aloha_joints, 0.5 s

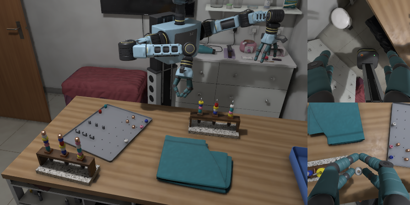R joints 113 69 -104 120 -107 102 14, 461 -364 1047, 24 -42 -88, -86 -52 1, 0, tips 19 -6 131, 19 7 131, -19 15 131, -19 -16 131. L joints 113 27 -96 63 -74 104 -54, 562 184 1139, 0 0 -100, 0 -100 0, 112, tips 19 66 131, 19 -66 131, -19 -66 131, -19 66 131. Torso joints 692. Base. Camera 1225 -1138 1657, -67 53 -52, 62 78 0
[1.980, 0.475, -1.667, 1.091, -1.290, 1.818, -0.937, 1.00, 0.019, 0.066, 0.131, 0.019, -0.066, 0.131, -0.019, -0.066, 0.131, -0.019, 0.066, 0.131, 1.977, 1.212, -1.819, 2.086, -1.870, 1.772, 0.252, 0.00, 0.019, -0.006, 0.131, 0.019, 0.007, 0.131, -0.019, 0.015, 0.131, -0.019, -0.016, 0.131, 0.692, 0.000, 0.000, 0.000]

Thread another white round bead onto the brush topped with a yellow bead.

[1.980, 0.477, -1.667, 1.095, -1.289, 1.818, -0.934, 1.00, 0.019, 0.066, 0.131, 0.019, -0.066, 0.131, -0.019, -0.066, 0.131, -0.019, 0.066, 0.131, 1.946, 0.906, -1.769, 1.786, -1.851, 1.692, 0.114, 0.00, 0.019, -0.004, 0.130, 0.019, 0.004, 0.129, -0.019, 0.011, 0.130, -0.019, -0.012, 0.130, 0.692, 0.000, 0.000, 0.000]
